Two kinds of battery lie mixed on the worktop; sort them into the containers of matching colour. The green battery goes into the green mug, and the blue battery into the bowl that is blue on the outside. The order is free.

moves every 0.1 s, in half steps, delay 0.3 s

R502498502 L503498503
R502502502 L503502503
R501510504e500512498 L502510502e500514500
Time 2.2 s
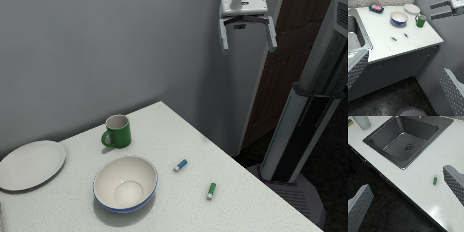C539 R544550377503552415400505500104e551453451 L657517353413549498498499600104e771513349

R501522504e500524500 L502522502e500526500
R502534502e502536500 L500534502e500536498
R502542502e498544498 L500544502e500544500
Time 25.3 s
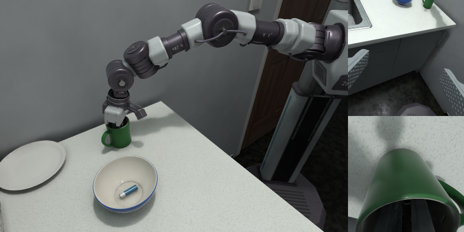C539 R451631384483598495487493401012e528543408 L657564353413549498498499600104e772561349

hold
R505498503
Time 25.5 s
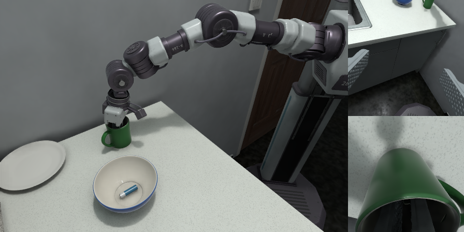C539 R451631384483598495487493401013e528544408 L657564353413549498498499600104e771561349

hold
hold
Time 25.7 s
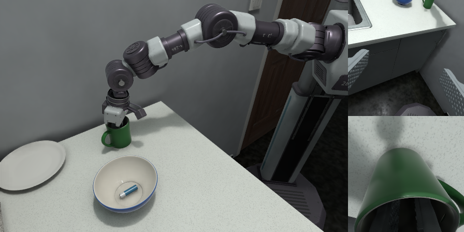C539 R451631384483598495487493401019e528544408 L657564353413549498498499600104e771561349

hold
hold
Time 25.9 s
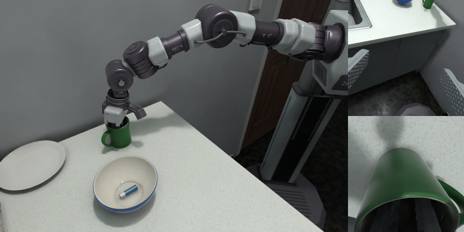C539 R451631384483598495487493401019e528544408 L657564353413549498498499600104e771561349

hold
R504496501
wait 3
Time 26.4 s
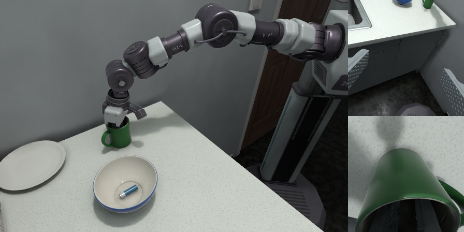C539 R451631384483598495487493401019e528544408 L657564353413549498498499600104e771561349

R502472502
R502444502
R504416501
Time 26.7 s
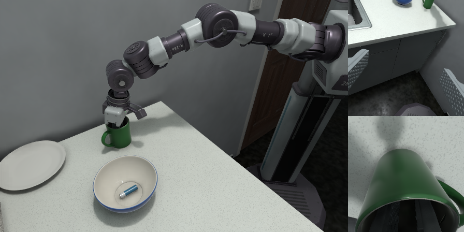C539 R451631384483598495487493401019e528543407 L657564353413549498498499600104e771561349

R507402503
R511398504497500507500
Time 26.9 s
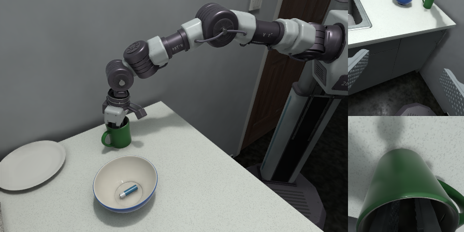C539 R451630384483598495487493401019e528542408 L657564353413549498498499600104e771561349

R517398511495500515500
R527400521494500522500
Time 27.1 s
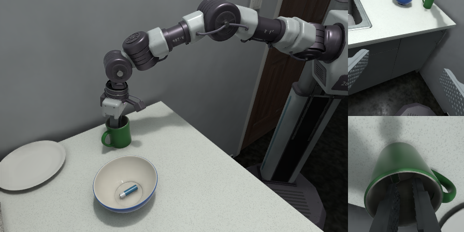C539 R451622384483598495487493401019e529538408 L657564353413549498498499600104e771561349

R535406527494500522500
R534422525494502520500
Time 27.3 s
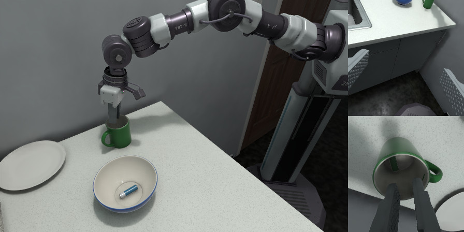C539 R451611384482598494488492401019e532530409 L657564353413549498498499600104e772561349

R527442521495502515500
R517470513
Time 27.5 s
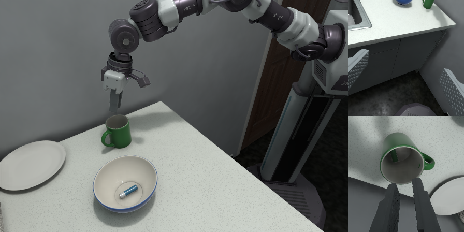C539 R454601386474596492488488401019e538518411 L657564353413549498498499600104e771561349

hold
hold
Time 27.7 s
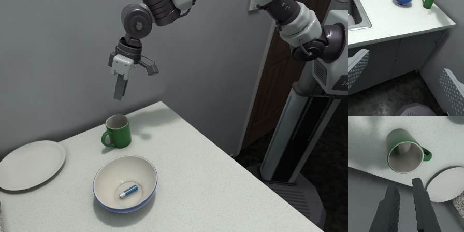C539 R457593389467594489489485402019e544508414 L657564353413549498498499600104e771561349

hold
hold
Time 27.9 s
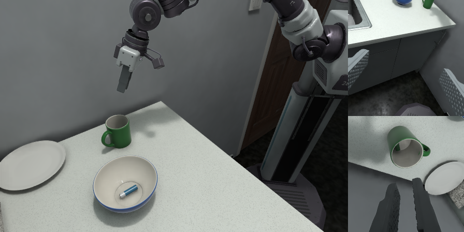C539 R459589390464593489489484402019e548504415 L657564353413549498498499600104e771561349

hold
hold
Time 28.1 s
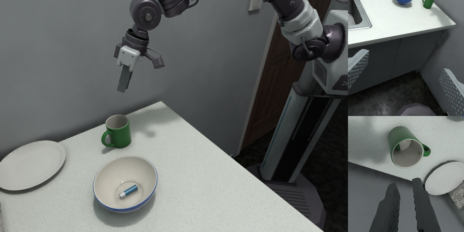C539 R459589390464593489489484402019e548504415 L657564353413549498498499600104e771561349

hold
hold
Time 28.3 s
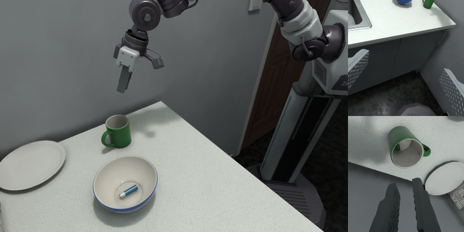C539 R459589390464593489489484402019e548504415 L657564353413549498498499600104e771561349

hold
hold
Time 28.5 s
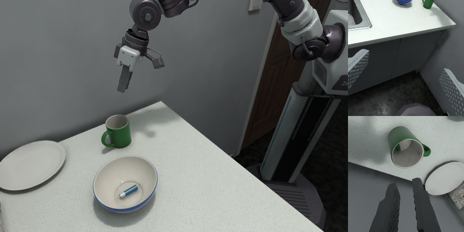C539 R459589390464593489489484402019e548504415 L657564353413549498498499600104e771561349

hold
hold
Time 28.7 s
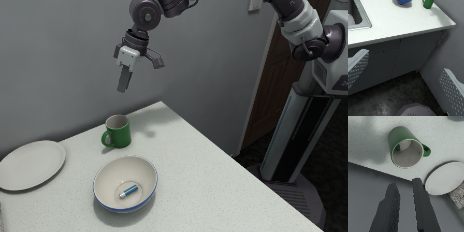C539 R459589390464593489489484402019e548504415 L657564353413549498498499600104e771561349

hold
hold
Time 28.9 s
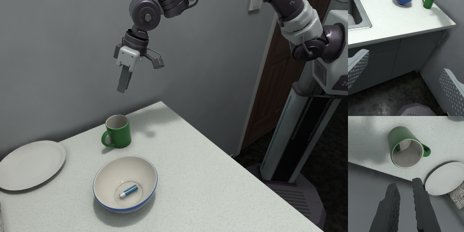C539 R459589390464593489489484402019e548504415 L657564353413549498498499600104e771561349

hold
hold
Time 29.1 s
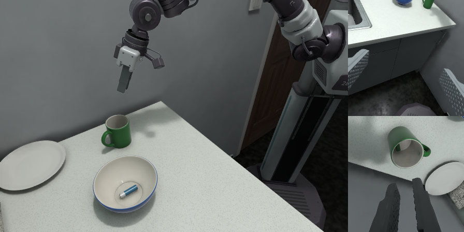C539 R459589390464593489489484402019e548504415 L657564353413549498498499600104e771561349

hold
hold
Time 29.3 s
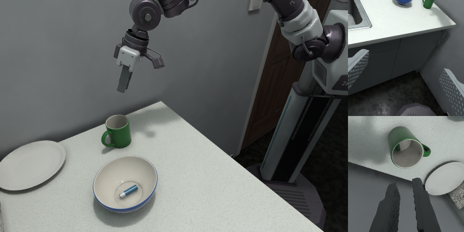C539 R459589390464593489489484402019e548504415 L657564353413549498498499600104e771561349

done
